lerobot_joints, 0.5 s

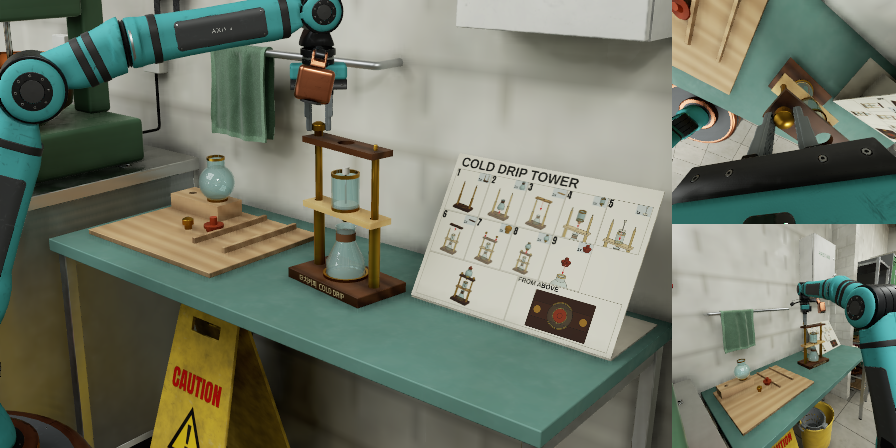R joints 19 14 68 0 98 104, 749 -237 1100, 0 0 -100, 84 -54 0, 27. Camera -262 -1679 1466, 56 77 -31, 81 -59 0
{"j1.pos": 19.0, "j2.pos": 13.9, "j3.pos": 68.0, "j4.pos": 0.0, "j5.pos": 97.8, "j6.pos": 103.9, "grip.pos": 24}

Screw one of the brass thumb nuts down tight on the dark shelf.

{"j1.pos": 19.1, "j2.pos": 13.9, "j3.pos": 68.1, "j4.pos": 0.1, "j5.pos": 97.8, "j6.pos": 109.6, "grip.pos": 38}
